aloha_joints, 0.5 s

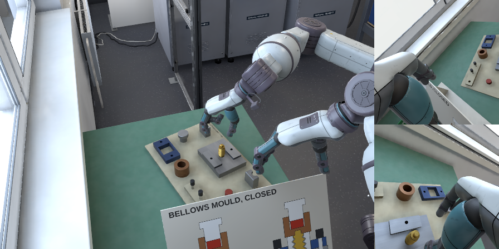R joints 133 39 -84 108 -118 86 -109, 795 -76 121, 2 0 -100, 100 -6 2, 35, tips 21 20 153, 22 96 155, 9 54 91. L joints 151 64 -70 120 90 -101 55, 602 273 344, 0 0 -100, -100 0 0, 119, tips 21 14 152, 30 -130 154, 6 -130 154. Torso joints 276. Camera 728 901 998, 13 -75 -65, -99 -14 -4
[2.631, 1.121, -1.214, 2.093, 1.567, -1.756, 0.955, 1.00, 0.021, 0.014, 0.152, 0.030, -0.130, 0.154, 0.006, -0.130, 0.154, 2.321, 0.686, -1.461, 1.885, -2.059, 1.505, -1.894, 0.29, 0.021, 0.020, 0.153, 0.022, 0.096, 0.155, 0.009, 0.054, 0.091, 0.276]

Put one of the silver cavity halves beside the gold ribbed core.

[2.628, 1.122, -1.215, 2.095, 1.566, -1.753, 0.956, 1.00, 0.021, 0.014, 0.152, 0.030, -0.130, 0.154, 0.006, -0.130, 0.154, 2.331, 0.650, -1.512, 1.757, -2.104, 1.739, -1.533, 0.31, 0.021, 0.018, 0.153, 0.022, 0.097, 0.155, 0.009, 0.055, 0.092, 0.277]
